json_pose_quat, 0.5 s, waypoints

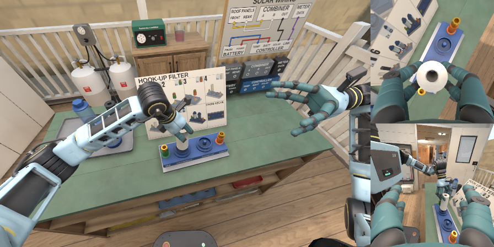R 391 -264 1235, -9 99 -7, 99 9 6, 112, tips 19 -66 131, 19 66 131, -19 66 131, -19 -66 131. L 465 0 1047, 25 -30 -92, -77 -64 0, 31, tips 19 23 130, 19 -24 131, -19 -24 131, -19 25 131. Base. Camera 131 -4 1486, 65 -2 -76, -3 -100 0
{"right": {"position": [0.391, -0.264, 1.235], "rotation": [0.490, -0.478, -0.553, -0.475], "gripper": 0.112, "thumb": [0.019, -0.066, 0.131], "index": [0.019, 0.066, 0.131], "middle": [-0.019, 0.066, 0.131], "ring": [-0.019, -0.066, 0.131]}, "left": {"position": [0.465, 0.000, 1.047], "rotation": [0.085, 0.886, -0.418, 0.182], "gripper": 0.031, "thumb": [0.019, 0.023, 0.130], "index": [0.019, -0.024, 0.131], "middle": [-0.019, -0.024, 0.131], "ring": [-0.019, 0.025, 0.131]}, "base": [0.000, 0.000, 0.000]}

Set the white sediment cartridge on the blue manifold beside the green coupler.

{"right": {"rotation": [0.490, -0.478, -0.554, -0.475]}, "left": {"position": [0.465, 0.002, 1.045], "rotation": [0.083, 0.885, -0.418, 0.186], "gripper": 0.016, "thumb": [0.019, 0.014, 0.128], "index": [0.019, -0.009, 0.126], "middle": [-0.019, -0.009, 0.126], "ring": [-0.019, 0.010, 0.126]}}
